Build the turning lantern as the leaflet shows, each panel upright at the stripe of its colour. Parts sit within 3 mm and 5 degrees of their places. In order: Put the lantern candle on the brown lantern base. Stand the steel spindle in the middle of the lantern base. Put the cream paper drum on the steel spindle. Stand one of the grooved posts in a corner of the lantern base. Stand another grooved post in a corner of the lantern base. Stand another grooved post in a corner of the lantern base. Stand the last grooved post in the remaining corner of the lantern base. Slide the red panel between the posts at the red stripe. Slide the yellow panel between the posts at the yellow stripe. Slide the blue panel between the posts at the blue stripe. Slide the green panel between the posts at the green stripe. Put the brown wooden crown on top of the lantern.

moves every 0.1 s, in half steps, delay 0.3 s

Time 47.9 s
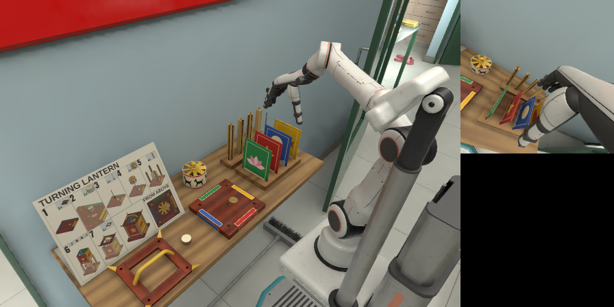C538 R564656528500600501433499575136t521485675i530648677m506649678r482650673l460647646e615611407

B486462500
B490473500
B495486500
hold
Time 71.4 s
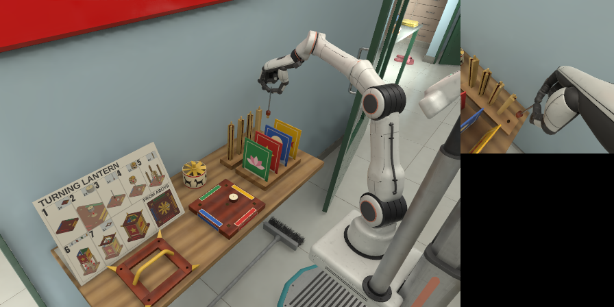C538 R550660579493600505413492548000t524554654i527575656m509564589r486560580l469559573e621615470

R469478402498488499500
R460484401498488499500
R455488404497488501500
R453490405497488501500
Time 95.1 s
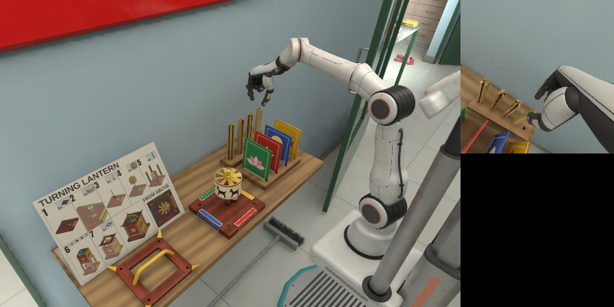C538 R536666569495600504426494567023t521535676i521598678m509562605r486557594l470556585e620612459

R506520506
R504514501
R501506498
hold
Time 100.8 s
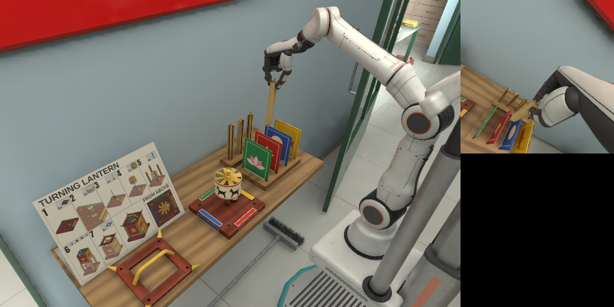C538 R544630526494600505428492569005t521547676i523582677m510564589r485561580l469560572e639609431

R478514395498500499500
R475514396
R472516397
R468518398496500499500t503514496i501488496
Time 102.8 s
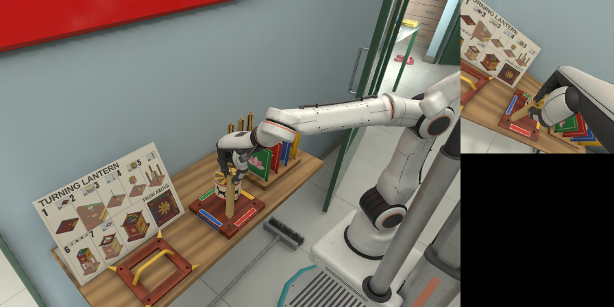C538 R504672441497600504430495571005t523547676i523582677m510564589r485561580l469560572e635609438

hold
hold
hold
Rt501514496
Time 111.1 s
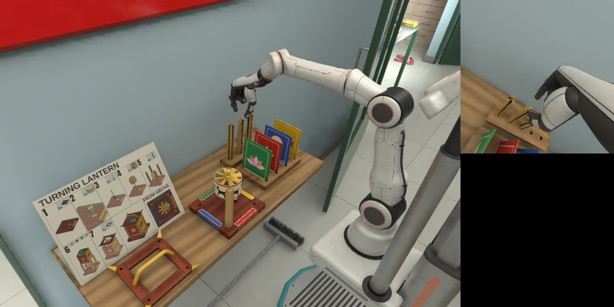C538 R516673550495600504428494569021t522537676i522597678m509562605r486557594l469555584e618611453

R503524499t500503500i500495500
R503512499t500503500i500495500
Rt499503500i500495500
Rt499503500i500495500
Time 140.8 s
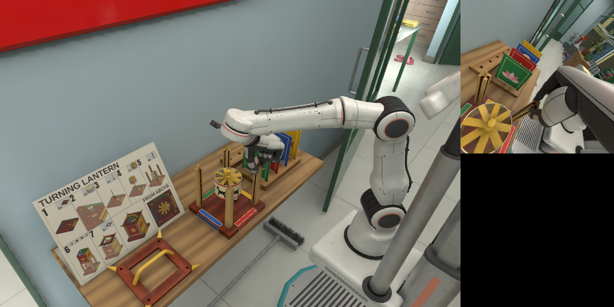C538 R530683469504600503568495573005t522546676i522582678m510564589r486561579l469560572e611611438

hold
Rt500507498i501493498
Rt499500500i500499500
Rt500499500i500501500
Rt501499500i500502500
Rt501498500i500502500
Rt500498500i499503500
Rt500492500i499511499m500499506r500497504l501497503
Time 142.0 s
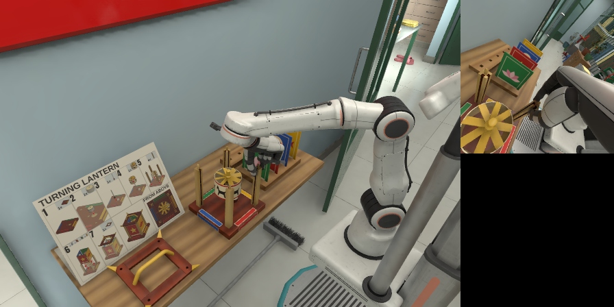C538 R530684469504600503568495573016t522539677i522590678m510563592r486559582l469558574e611611438

Rm500500503r500500503l500500502
R502490501m500500503l500500502
R502474501m500500503r500500503l500500502
R502464501m500500503r500500503l500500502
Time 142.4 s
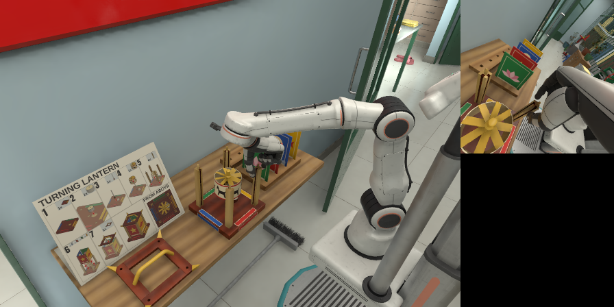C538 R530684469504600503568495573024t522535677i522598678m509562601r486557589l470556580e611611438

R504466501l500500502
R502476501l501500502
hold
R502498501l501499501
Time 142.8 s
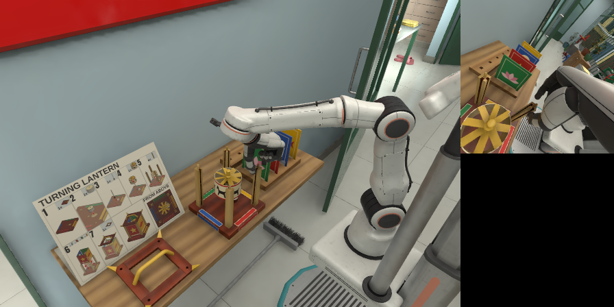C538 R530677469503600503568495573023t522535677i522598678m509561605r486557593l469556583e612611438

hold
hold
hold
hold
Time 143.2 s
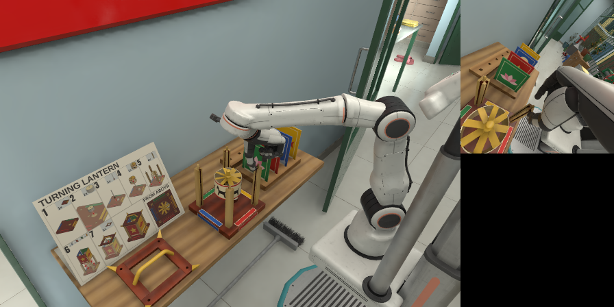C538 R530676469503600503568495573023t522535677i522598678m509561605r486557594l470555584e612611438

Rt499495501i500507502m499500506
Rt499480503i501521503m498503527
Rt500464502i504537502m497531559
Rt501461498i509540497m499577563
Rt501469496i507524497m501573541
Rt500483496i507513497m503553511
Ri504505499m502522500
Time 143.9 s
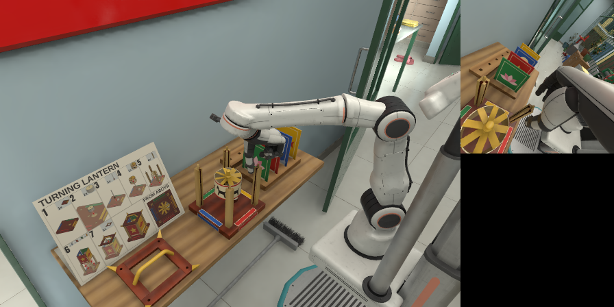C538 R530676469503600503568495573092t521501679i526636680m506593667r486557594l470555584e612611438

hold
hold
hold
hold
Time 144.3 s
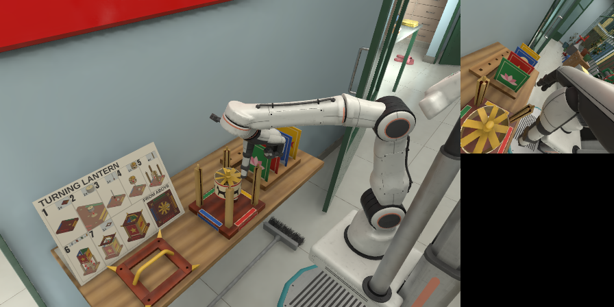C538 R530676469503600503568495573136t522485675i533648677m509647678r486557594l470555584e612611438

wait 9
Rt500503501i500499500m500499500
R501494503t500512502i500494501m500494500
R502490507t500517501i500490500m500488500
R502490511t500514501i501494499m500488500
R500490517t500510500m500488500
R501492522t500511500i500495499m500488500
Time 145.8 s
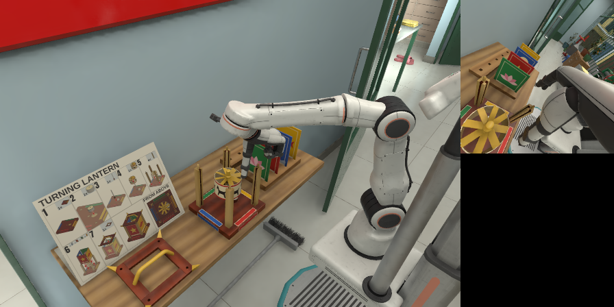C538 R529675470503600503568495573123t522496677i533638680m509642678r486557594l470555584e612611438

R502494526t500512500i500490500m500488500
R500496532t500511500i500490500m500488500
R500496536t500510500i500490500m500488500
R502496537499500502500t500509500i500490500m500488500
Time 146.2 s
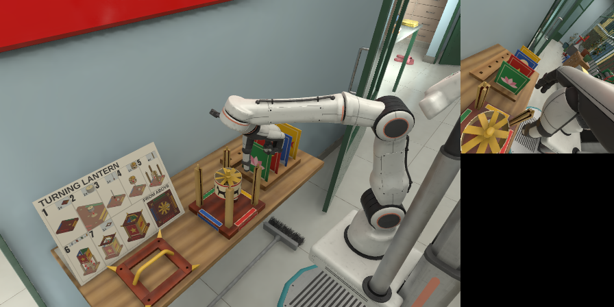C538 R529674474504600503568495573100t522508677i534632678m509628678r486557594l470555584e611611439

R504496537t500509500i500489500m500488500
R505494540t500508500i500489500m500488500
R508494539t500509500i500488500m500488500
R510494539t500509500i500487500m500488500
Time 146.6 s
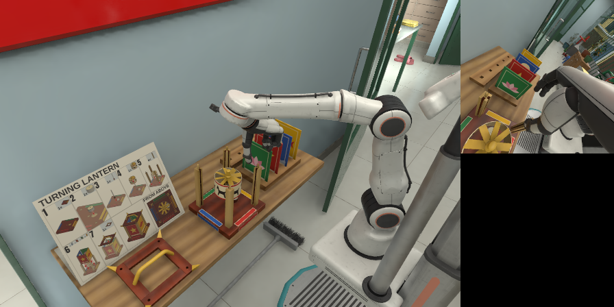C538 R529673483503600502568496573070t522522677i534616678m509611678r486557594l470555584e611612440

R512494538501500503500t500510500i500487500m500488500
R514494539t500510500i500487500m500495500
R515494537t500505500i500493500m500496500
R517496536500500500500t500504500i500495500
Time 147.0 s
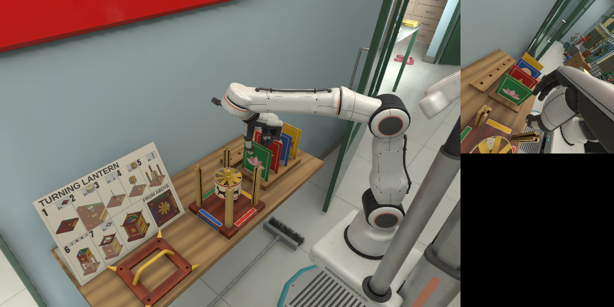C538 R530672491502600502568497573043t522533677i534600679m509595678r486557594l470555584e611611442

R517496536t500501499i500497499
R517496536499500502500t500507498i499496499m500496499r500500498l500501498
R517498536t500502500i500500499m501500500r499500500l500501500
R519498536i500501500m500501500r500500501l500500501
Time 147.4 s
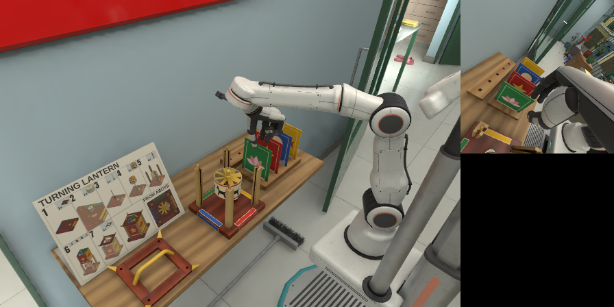C538 R533672498502600502568497573031t522539677i534592679m509592678r486557594l470555584e613611443

R517500536
R515502535
R515504537
R515506537
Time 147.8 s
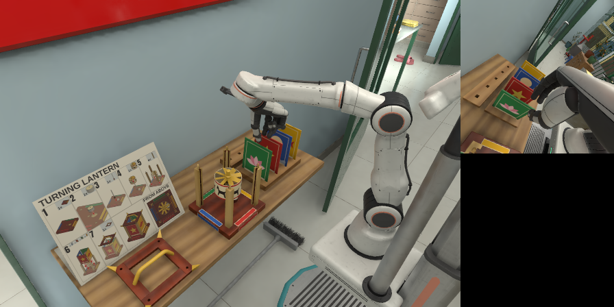C538 R537672507501600501568498573028t522542677i534591678m509591678r486557594l470555585e614611444

R515508535
R513508534
R512508534
R512510532
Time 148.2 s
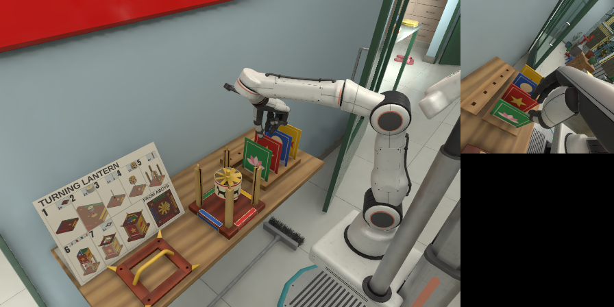C538 R539673515501600501568498573028t522542677i534591678m509592678r486557594l470555585e614611445

R511510529
R510510527
R508510524
R508510520
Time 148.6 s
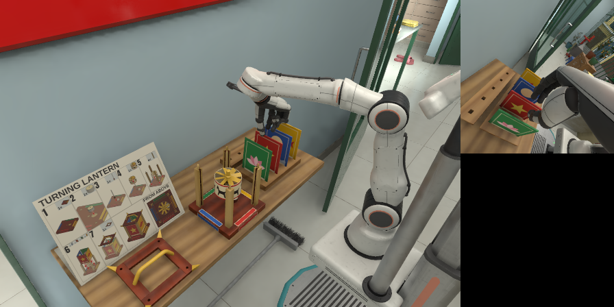C538 R541676522501600502568498573028t522542677i534591678m509592678r486557594l470555585e614611447

R507510517
R506510513
R506510508
R502510505499498502500
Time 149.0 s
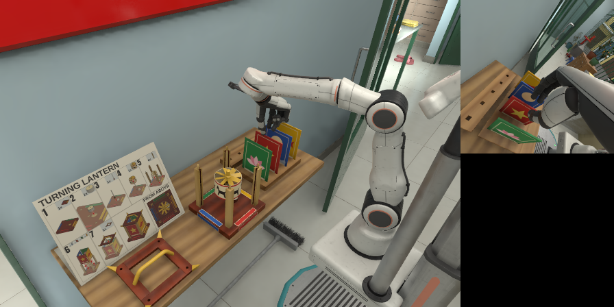C538 R543678527501600502568498573028t522542677i534591678m509592678r486557594l470555585e613612448

R501510503
R504508499
R504506499
R503504499
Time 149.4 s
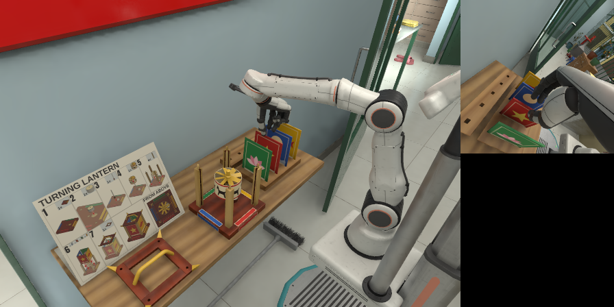C538 R543681529501600501568499574028t522542677i534591678m509592678r486557594l470555585e613612449

hold
hold
hold
R504508501t500506500i500496500m500495500
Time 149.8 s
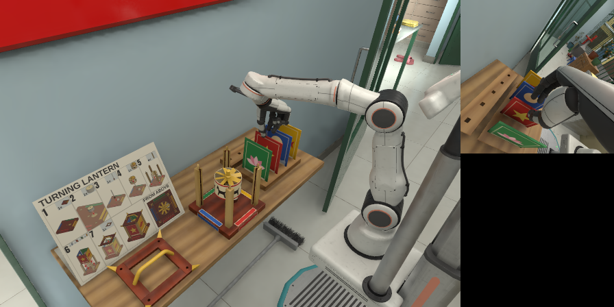C538 R543682529501600501568498574028t522542677i534591678m509592678r486557594l470555585e613612449

R504518501500502500500
R504526499i500496500m500495500
R503530499t500505500i500496500m500495500
R503526499t500505500i500496500m500495500
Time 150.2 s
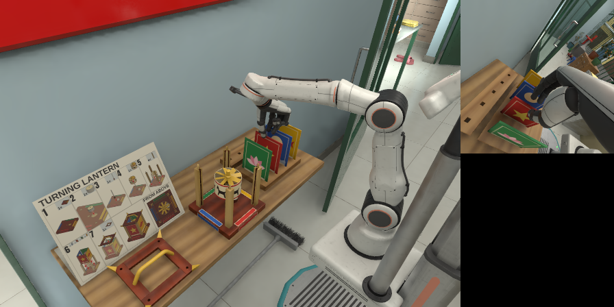C538 R543685529501600501568498573019t522547677i534587678m509587678r486557594l470555585e613612449

R502518501i500496500m500495500
Rt499505500i500495500m500495500
Rt499505500i500495500m500495500
R503498499t500505500i500495500m500495500
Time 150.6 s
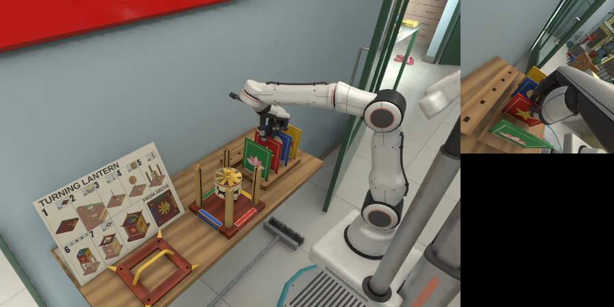C538 R543690529501600501568498573009t522552677i534583678m509581678r486557594l470555585e612612449

Rt500505500i500495500m500495500
Rt500500499i500495500m500500499
Rt500505498i500499499m500498498
Rt501511496i499497498m500495497r500500497l500501497
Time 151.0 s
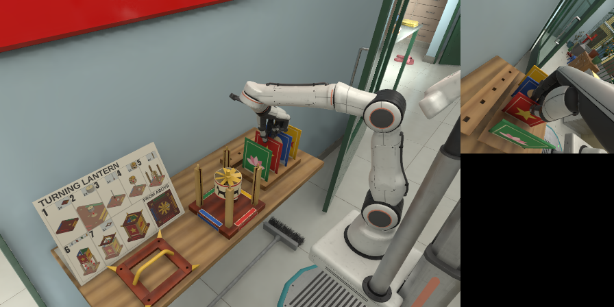C538 R543690529501600502568498573001t521555678i534577678m509577679r486557594l470555585e613612449

R502498501t502517494i498496497m500493497r500500496l501501496
R502492501t502517495i498493498m499492497r500500496
R504486501r500500496l501501496
R504476501t501515495i499493498r500500496
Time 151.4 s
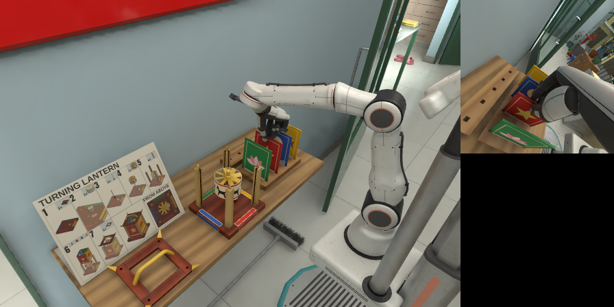C538 R543690529501600501568498573000t521556676i534577678m509577678r486557592l470556582e612612449

R504470501r499500496l501501497
R503466499r499501496l500501497
R502466501
R502474501t502515495r500501496l500501497
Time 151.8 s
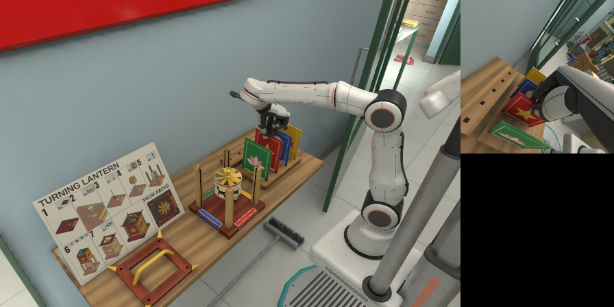C538 R543686529501600501568498573000t521557677i534577678m508577678r486557587l470557578e613612449

R504484501
Rr500501497l500501497
R503496499
Rr500502498
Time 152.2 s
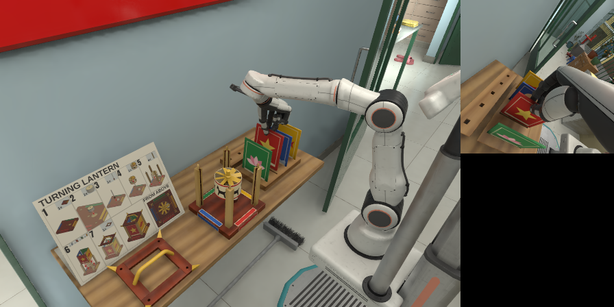C538 R544681529501600501568498573000t521557677i534577678m508577678r486558582l469559575e613612449

hold
R502496501
R503476499502494501500r499502499
R505450498502488501500
R510424495500478500500
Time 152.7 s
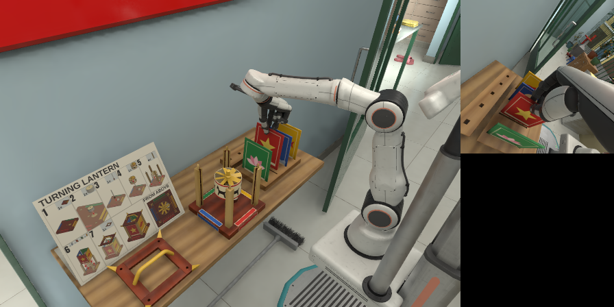C538 R544680529501600501568498573000t521557677i534577678m508577678r486560580l469559573e613612449

R515408493500470500500
R522404485502466501500
R527408478502464501500
R528412468502462501500
